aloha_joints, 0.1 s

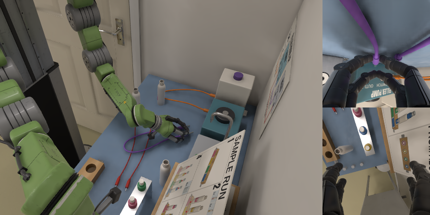R joints 27 13 60 44 117 155 101, 539 -417 276, 5 3 -100, 97 -22 4, 126, tips 18 -74 147, 18 74 147, -18 74 147, -18 -74 147. L joints -28 -3 11 72 -32 -78 16, 542 157 27, 62 50 -60, -63 78 0, 9, tips 18 12 146, 18 -13 146, -18 -4 146, -18 6 145. Torso joints 811. Base. Camera 710 -512 867, -27 65 -71, 91 41 3
[-0.496, -0.049, 0.191, 1.256, -0.552, -1.357, 0.282, 0.07, 0.018, 0.012, 0.146, 0.018, -0.013, 0.146, -0.018, -0.004, 0.146, -0.018, 0.006, 0.145, 0.473, 0.235, 1.051, 0.763, 2.044, 2.708, 1.759, 1.00, 0.018, -0.074, 0.147, 0.018, 0.074, 0.147, -0.018, 0.074, 0.147, -0.018, -0.074, 0.147, 0.811, 0.000, 0.000, 0.000]

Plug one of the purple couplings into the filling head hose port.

[-0.500, -0.069, 0.212, 1.291, -0.531, -1.379, 0.255, 0.00, 0.018, -0.003, 0.140, 0.018, 0.009, 0.136, -0.018, 0.016, 0.134, -0.018, -0.013, 0.134, 0.473, 0.234, 1.052, 0.763, 2.043, 2.708, 1.758, 1.00, 0.018, -0.074, 0.147, 0.018, 0.074, 0.147, -0.018, 0.074, 0.147, -0.018, -0.074, 0.147, 0.811, 0.000, 0.000, 0.000]
